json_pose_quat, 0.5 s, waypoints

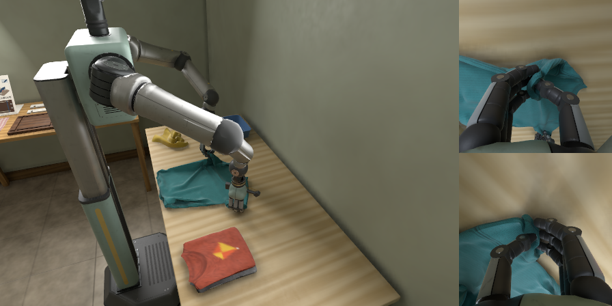R 465 -242 17, 4 4 -100, -63 -77 -6, 1, tips 0 -6 142, 23 6 145, 0 12 145, -23 6 144. L 434 102 93, 1 0 -100, 99 -11 1, 2, tips 0 5 143, 23 -4 144, 0 -14 148, -23 -5 145. Base. Camera 134 -1022 897, 28 77 -57, 94 -34 0
{"right": {"position": [0.465, -0.242, 0.017], "rotation": [0.026, -0.942, 0.335, -0.013], "gripper": 0.001, "thumb": [0.000, -0.006, 0.142], "index": [0.023, 0.006, 0.145], "middle": [0.000, 0.012, 0.145], "ring": [-0.023, 0.006, 0.144]}, "left": {"position": [0.434, 0.102, 0.093], "rotation": [0.003, 0.743, 0.669, 0.005], "gripper": 0.002, "thumb": [0.000, 0.005, 0.143], "index": [0.023, -0.004, 0.144], "middle": [0.000, -0.014, 0.148], "ring": [-0.023, -0.005, 0.145]}, "base": [0.000, 0.000, 0.000]}

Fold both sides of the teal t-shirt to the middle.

{"right": {"position": [0.465, -0.243, 0.014], "gripper": 0.000, "thumb": [0.000, 0.000, 0.139], "index": [0.023, 0.004, 0.144], "middle": [0.000, 0.005, 0.143], "ring": [-0.023, 0.005, 0.144]}, "left": {"position": [0.442, 0.057, 0.094], "rotation": [0.003, 0.624, 0.782, 0.004], "gripper": 0.000, "thumb": [0.000, -0.003, 0.140], "index": [0.023, -0.003, 0.144], "middle": [0.000, -0.003, 0.144], "ring": [-0.023, -0.004, 0.144]}}
